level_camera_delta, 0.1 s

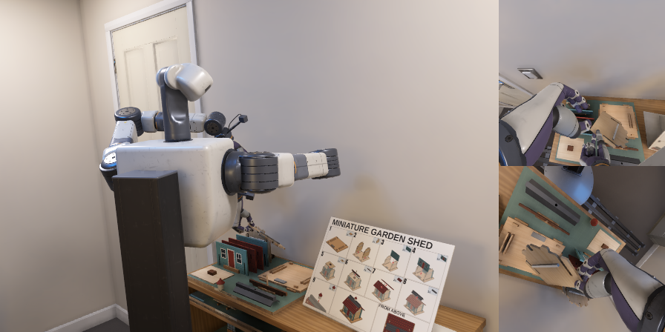R -26 457 1511, 55 59 60, -57 78 -24, 0, tips 15 40 124, 24 55 126, 5 54 125, -10 43 56, -22 42 51. L -22 266 1567, 30 89 -34, -34 -23 -91, 22, tips 15 -28 125, 23 -65 126, 6 -65 125, -10 -40 66, -21 -39 60. Base. Camera 668, -1 15 99, 100 7 0

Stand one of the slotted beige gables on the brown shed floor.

R494490494498517516500t503523489i497487495m500490495r500500500l500500500 L500500500500500500501t500500500i500500500m500500500r500500500l500500500 B500500500
